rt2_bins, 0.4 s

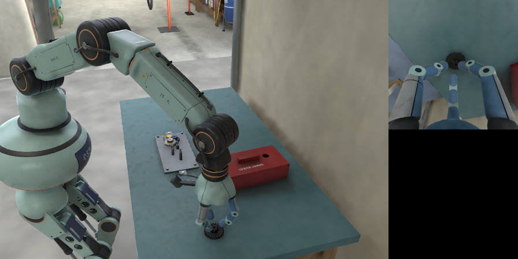R 515 -389 46, 0 0 -100, 63 77 0, 24, tips 0 -21 146, 18 10 146, -17 10 146. Base. Camera 479 -941 648, -1 85 -52, 100 0 -2

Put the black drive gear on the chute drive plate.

0 128 127 126 128 128 128 212 128 128 128 128 128 128 128 128 128 128 128 128
